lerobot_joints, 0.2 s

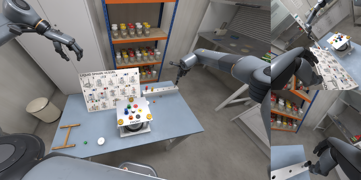R joints 89 43 -105 48 -95 48 -123, 761 -221 180, -1 0 -100, 92 -40 -1, 38, tips 17 20 124, 26 74 125, 6 74 125, -13 40 67. L joints 61 95 -56 70 -44 88 102, 523 421 412, 0 0 -100, -34 94 0, 40, tips 16 -18 123, 26 -75 125, 6 -75 125, -13 -40 67. Torso joints 718. Base. Head 10 48. Camera 128 14 671, 66 12 -74, 18 -98 0
{"right_j1.pos": 89.0, "right_j2.pos": 42.8, "right_j3.pos": -105.0, "right_j4.pos": 48.2, "right_j5.pos": -95.5, "right_j6.pos": 47.7, "right_j7.pos": -122.6, "right_grip.pos": 39, "right_thumb_x.pos": 16.6, "right_thumb_y.pos": 19.7, "right_thumb_z.pos": 123.9, "right_index_x.pos": 26.0, "right_index_y.pos": 73.9, "right_index_z.pos": 124.8, "right_middle_x.pos": 5.6, "right_middle_y.pos": 74.1, "right_middle_z.pos": 124.5, "right_ring_x.pos": -13.1, "right_ring_y.pos": 40.2, "right_ring_z.pos": 66.7, "left_j1.pos": 61.0, "left_j2.pos": 95.4, "left_j3.pos": -56.0, "left_j4.pos": 69.8, "left_j5.pos": -43.9, "left_j6.pos": 88.3, "left_j7.pos": 102.4, "left_grip.pos": 42, "left_thumb_x.pos": 16.5, "left_thumb_y.pos": -18.4, "left_thumb_z.pos": 123.4, "left_index_x.pos": 26.1, "left_index_y.pos": -74.7, "left_index_z.pos": 124.7, "left_middle_x.pos": 5.6, "left_middle_y.pos": -74.8, "left_middle_z.pos": 124.9, "left_ring_x.pos": -13.1, "left_ring_y.pos": -40.4, "left_ring_z.pos": 66.5, "t1.pos": 718.0, "forward.pos": 0.0, "left.pos": 0.0, "turn_left.pos": 0.0, "pan.pos": 10.3, "tilt.pos": 48.0}

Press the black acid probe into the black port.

{"right_j1.pos": 89.0, "right_j2.pos": 42.7, "right_j3.pos": -105.0, "right_j4.pos": 48.3, "right_j5.pos": -95.6, "right_j6.pos": 47.5, "right_j7.pos": -122.3, "right_grip.pos": 40, "right_thumb_x.pos": 16.5, "right_thumb_y.pos": 19.8, "right_thumb_z.pos": 123.9, "right_index_x.pos": 26.5, "right_index_y.pos": 73.8, "right_index_z.pos": 124.8, "right_middle_x.pos": 5.6, "right_middle_y.pos": 74.8, "right_middle_z.pos": 124.3, "right_ring_x.pos": -13.3, "right_ring_y.pos": 40.3, "right_ring_z.pos": 65.9, "left_j1.pos": 61.0, "left_j2.pos": 95.4, "left_j3.pos": -56.0, "left_j4.pos": 69.8, "left_j5.pos": -43.9, "left_j6.pos": 88.3, "left_j7.pos": 102.4, "left_grip.pos": 42, "left_thumb_x.pos": 16.6, "left_thumb_y.pos": -17.6, "left_thumb_z.pos": 123.2, "left_index_x.pos": 25.9, "left_index_y.pos": -74.9, "left_index_z.pos": 124.7, "left_middle_x.pos": 5.6, "left_middle_y.pos": -74.8, "left_middle_z.pos": 124.9, "left_ring_x.pos": -13.3, "left_ring_y.pos": -40.4, "left_ring_z.pos": 66.6, "t1.pos": 718.1, "forward.pos": 0.0, "left.pos": 0.0, "turn_left.pos": 0.0, "pan.pos": 10.2, "tilt.pos": 48.1}
